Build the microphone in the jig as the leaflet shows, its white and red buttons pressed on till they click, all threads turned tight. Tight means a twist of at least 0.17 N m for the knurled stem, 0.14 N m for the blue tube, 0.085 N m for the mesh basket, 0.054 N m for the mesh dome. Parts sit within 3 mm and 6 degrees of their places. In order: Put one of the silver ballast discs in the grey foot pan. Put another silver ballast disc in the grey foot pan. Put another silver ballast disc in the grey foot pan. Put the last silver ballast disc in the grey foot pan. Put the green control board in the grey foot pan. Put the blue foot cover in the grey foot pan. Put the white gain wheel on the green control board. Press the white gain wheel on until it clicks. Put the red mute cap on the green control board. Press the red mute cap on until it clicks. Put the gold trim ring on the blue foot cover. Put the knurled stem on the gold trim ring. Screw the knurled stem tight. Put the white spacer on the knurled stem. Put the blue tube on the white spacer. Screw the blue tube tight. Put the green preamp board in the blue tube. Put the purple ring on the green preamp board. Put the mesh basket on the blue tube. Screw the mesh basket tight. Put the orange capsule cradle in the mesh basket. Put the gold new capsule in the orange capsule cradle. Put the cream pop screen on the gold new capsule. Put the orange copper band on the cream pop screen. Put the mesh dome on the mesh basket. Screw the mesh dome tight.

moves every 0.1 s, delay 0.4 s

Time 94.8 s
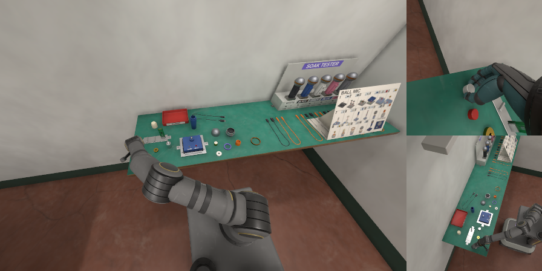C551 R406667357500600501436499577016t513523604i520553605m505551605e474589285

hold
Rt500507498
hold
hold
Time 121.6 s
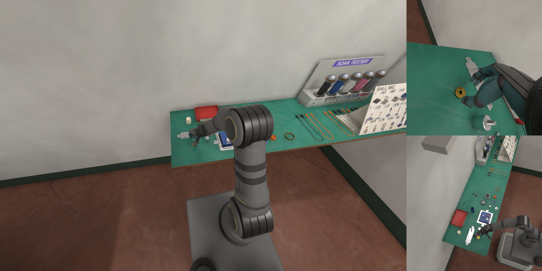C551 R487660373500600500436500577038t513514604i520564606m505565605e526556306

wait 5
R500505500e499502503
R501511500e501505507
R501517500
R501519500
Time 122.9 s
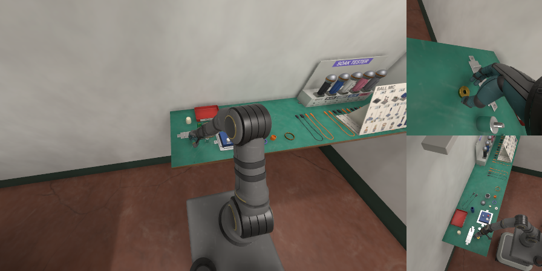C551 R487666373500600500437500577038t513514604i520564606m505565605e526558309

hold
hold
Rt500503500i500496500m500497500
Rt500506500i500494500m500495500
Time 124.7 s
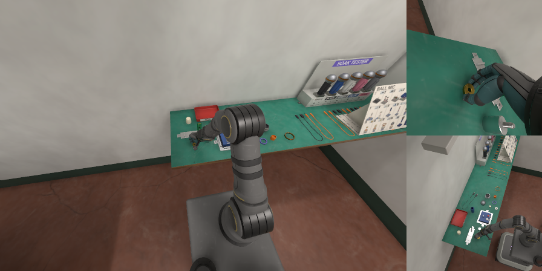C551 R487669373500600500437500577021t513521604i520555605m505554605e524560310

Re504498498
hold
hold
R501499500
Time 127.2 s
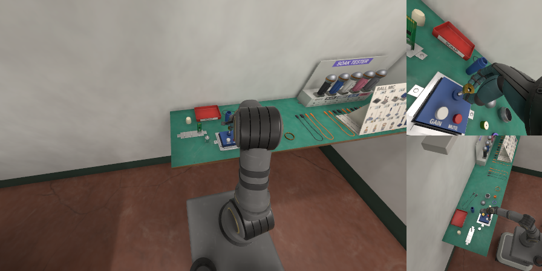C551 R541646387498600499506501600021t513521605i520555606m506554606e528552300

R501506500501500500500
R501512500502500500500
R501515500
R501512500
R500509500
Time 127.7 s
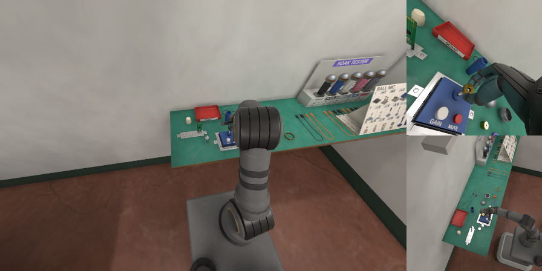C551 R541647387499600500505500600021t513521605i520555606m506554606e528552300

R500508500
R500510501
R500511501
R500510501
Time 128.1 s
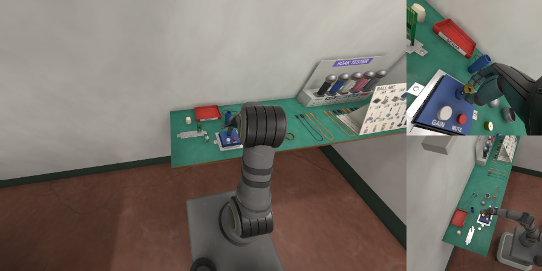C551 R541652387499600501505499600021t513521605i520555606m506554606e532553302

R501507500
R500504500
hold
hold
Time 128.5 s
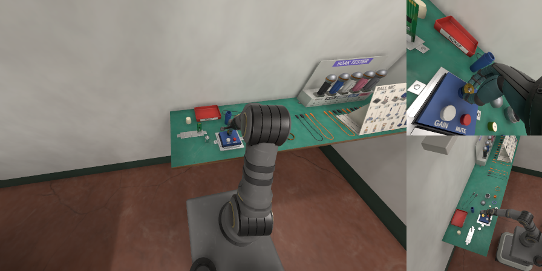C551 R541656387499600501505499600021t513521605i520555606m506554606e535555304

hold
Rt500505499i500498499m500498499
Rt500502500i500499500m500499500
Rt500499500i500501500m500501500
Rt500499500i500501500m500501500
Rt500498500i500502500m500502500
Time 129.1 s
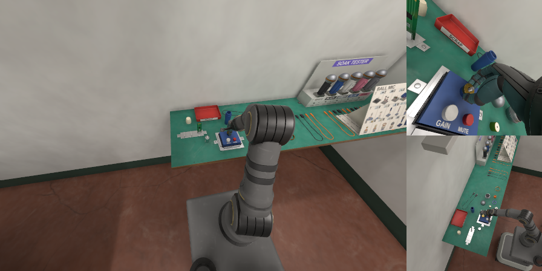C551 R541657387499600501505499600021t513521605i520555606m506554606e537555305

Rt500498500i500503500m500503500
Rt500495500i500507500m500507500
Rm500507500
Rt500498500
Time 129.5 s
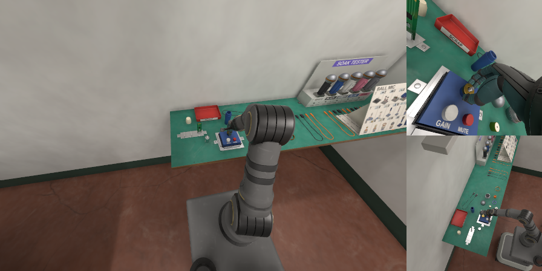C551 R541657387499600501505499600024t513519605i520556606m506555606e537555305

hold
hold
hold
hold
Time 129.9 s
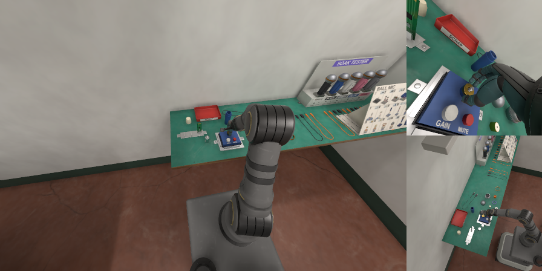C551 R541657387499600501505499600034t513515605i520562606m506562606e537555305

hold
R501492500t500499500i500501500m500501500
R498484500
R484479497500497500500
R468481493500494499500
R451489490500491499500
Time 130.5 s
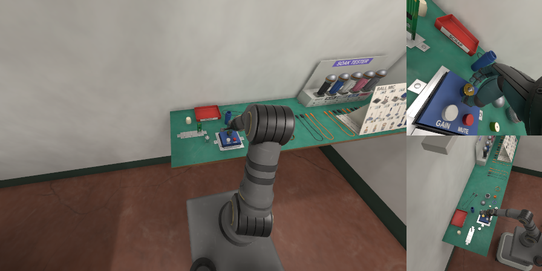C551 R541656387499600501505499600035t513515605i520563606m506563606e536555304

R441496488499489499500
R440500488499489499500
R446501489499490499500
R459501491500492500500
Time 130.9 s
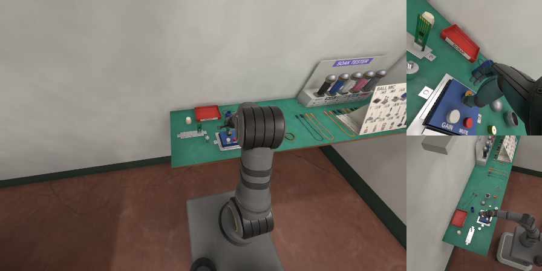C551 R531649385499600501499499600037t513514605i520564606m506564606e527552299

R472501494500494500500
R485500497
hold
hold
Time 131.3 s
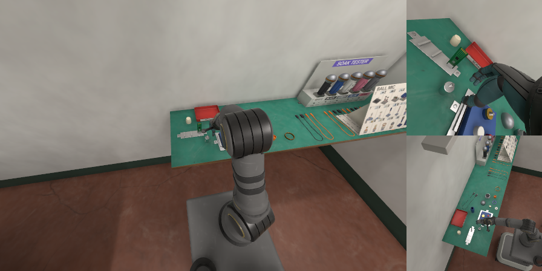C551 R511650381500600500486500599037t513514605i520564606m506564606e520552296

hold
hold
hold
hold
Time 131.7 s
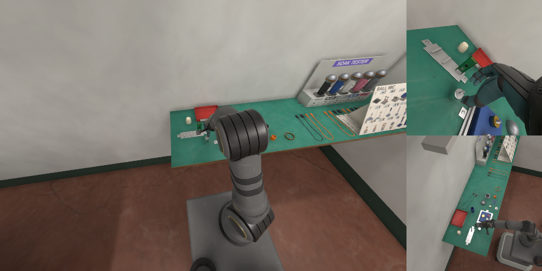C551 R507650380500600500483500599037t513514605i520564606m506564606e519552295

R500509501
R500519501
R501528501499500501500
R501530501
R501525501
R500517501e519507516
R500508500
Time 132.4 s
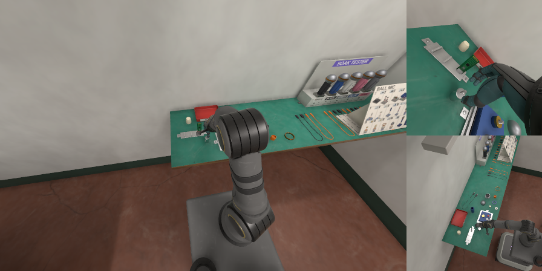C551 R506654380500600500483500599037t513514605i520564606m506564606e522553300

R500503500
hold
hold
hold
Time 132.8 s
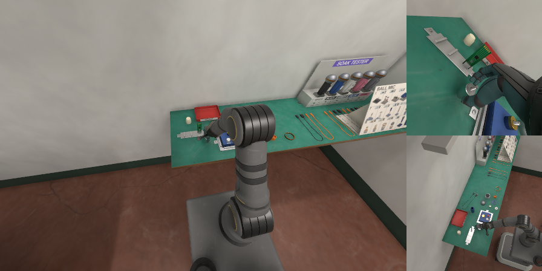C551 R507663380500600500483500599037t513514605i520564606m506564606e529556306

Rt500506500i500494500m500494500
hold
Rt500506500i500494500m500493500
Rt500505500i500493500m500493500
Rt499500500i500493500m500493500
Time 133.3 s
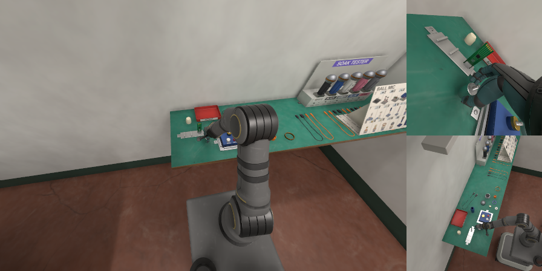C551 R506663380500600500483500599035t513515605i520563606m506563606e529556307

Ri500493499m500493499
Rt500505499i500498499m500498499
Rt501511498i499498499m499498498
Rt502516496i499498499m499497498
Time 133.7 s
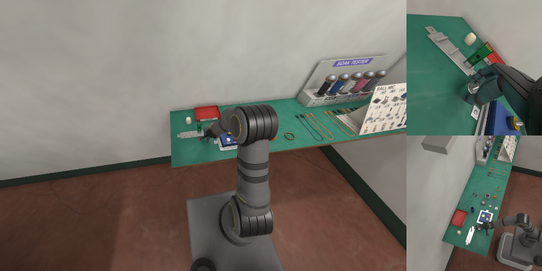C551 R506663380500600500483500599023t513519605i520555606m506555606e529556307

Ri499496499m499495498
R501497500t501513497i499494499m500494498
R501492500i499493498m500493497
R501487500
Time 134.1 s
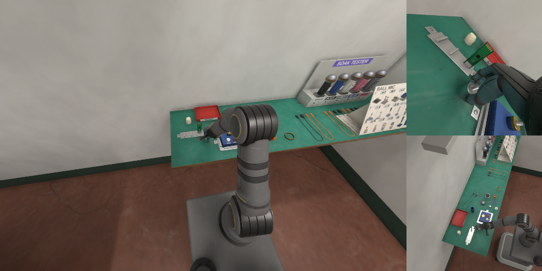C551 R506663380500600500483500599021t513521605i520554606m505554606e529556307

R500483500
R500485500
R500490500
hold
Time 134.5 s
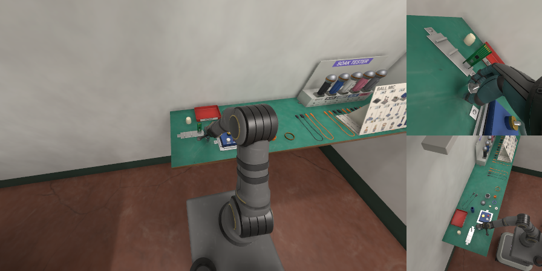C551 R507661380500600500483500599020t513521605i520554606m505554605e527555305

hold
hold
hold
hold
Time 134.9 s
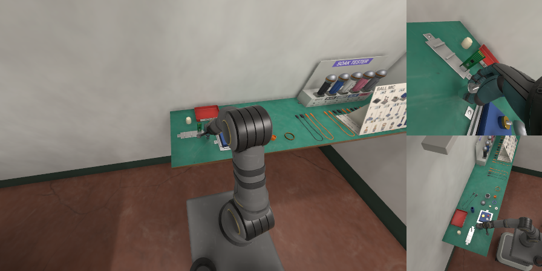C551 R506657380499600500483500599020t513521605i520554605m505554605e523554301

R503499501500496500500
R506497501500491500500
R512494503500484500500
R516491503500477500500
R520489504500472501500e534502503
R521488504500469501500e527504504
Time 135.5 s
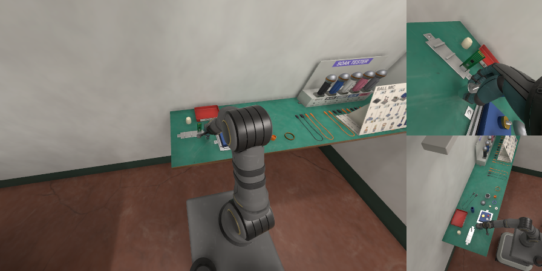C551 R507657380500600500480500598020t513521605i520554605m505554605e526553302

R522487505500467501500e520506506
R523487505500466501500e517507509
R524488505500467501500
R523489504500467501500
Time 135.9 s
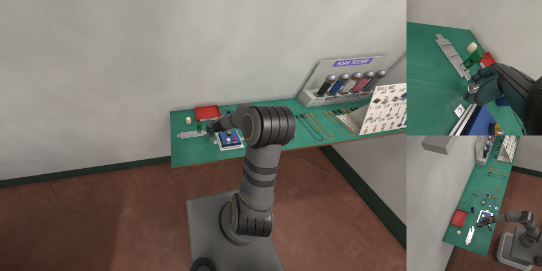C551 R513654381500600499452500588020t513521605i520554605m505554605e538554303

R522489504500467500500
R522489504500467500500
R523488505500467500500t500512497m500494498
R524489504499467501500
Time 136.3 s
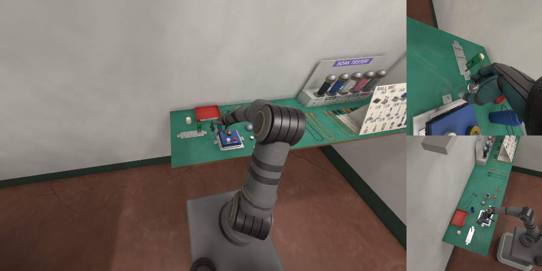C551 R521649383499600500420499560020t513521605i520554605m505554605e544557307

R523490504499467500500
R521493504499468500500
R519494504500470500500
R517495503500473500500
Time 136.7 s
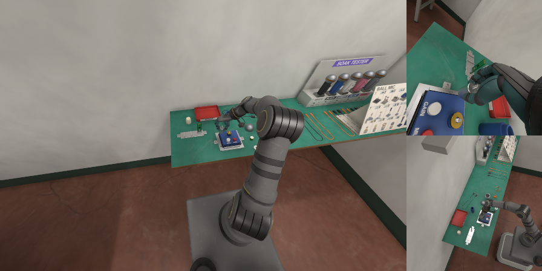C551 R529645384499600500402499520020t513521605i520554605m505554605e549564314

R513496502499479500500
R509497502499486500500
R505499501500493500500
R502499500500497500500
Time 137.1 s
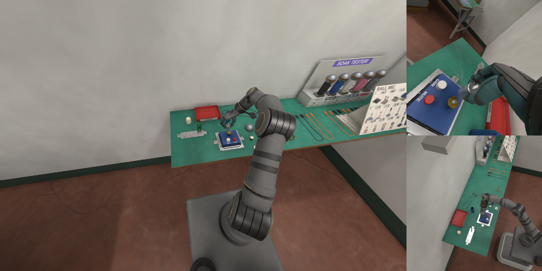C551 R537642386499600499402499480020t512521605i520554605m505554606e552574321

hold
hold
hold
hold
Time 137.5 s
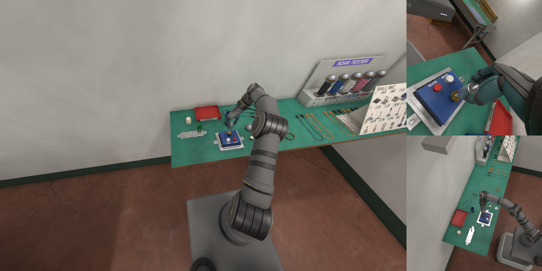C551 R540642386499600498407499463020t512521605i520554605m505554606e552579324

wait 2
R500506500500500501500
R500511500
R500513500
R500511500501500500500
R500509500
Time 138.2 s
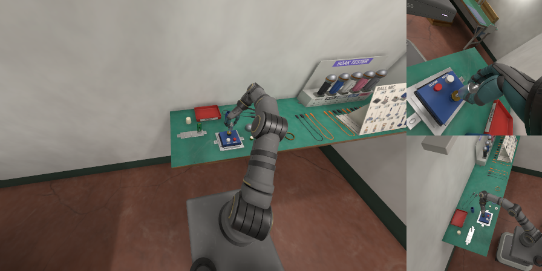C551 R540642386499600498407499463020t512521605i520554605m505554606e552579324

R500507500
R500507500
R500506500
R500504500
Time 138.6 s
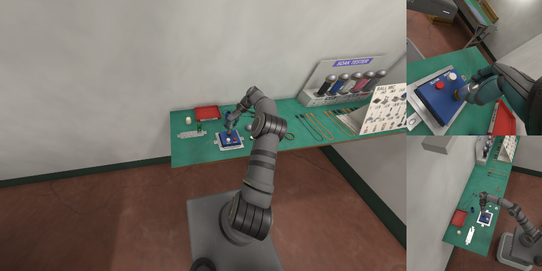C551 R540647386499600499407498463020t512521605i520554605m505554606e552580325

hold
hold
R500501500500507500500
R500501500500516500500
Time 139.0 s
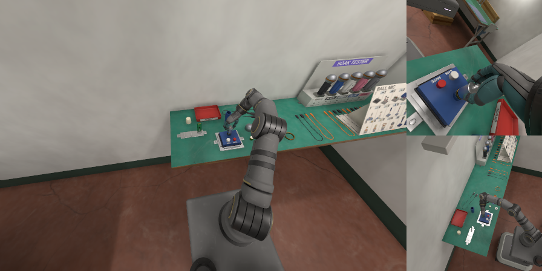C551 R540649386499600499407498463020t512521604i520554605m505554606e553581325

R500501501500527500500
R500501501500537501500
R500501501500547501500t503513497
R500501501500554500500
R500501501499558500500
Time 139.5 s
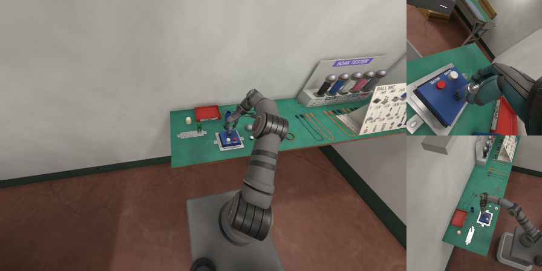C551 R540649386499600499403498475020t512521604i520553605m505554605e554577323

R500501501500560500500
R500501501500560500500
R500501500500559500500t501513497m500495499
R500502500500555500500
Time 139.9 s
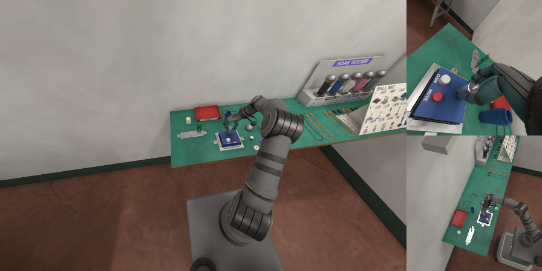C551 R540649387498600500406498534020t513521605i520553605m505554605e553564312

R500502500500550500500
R500502500500542500500
R500502500500534500500
R500503501500528500500
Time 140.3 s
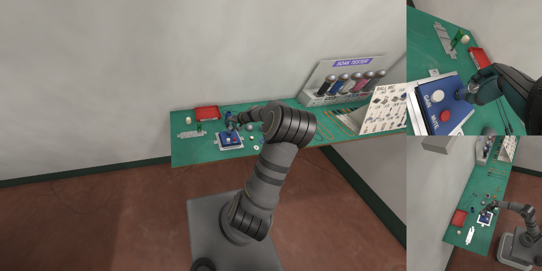C551 R540649387498600501456498590020t512521604i520553605m505554606e545554302

R500503501500525500500
R500503501499524500500
R500502500499523499500
R500502501499524499500t503512497i498493498
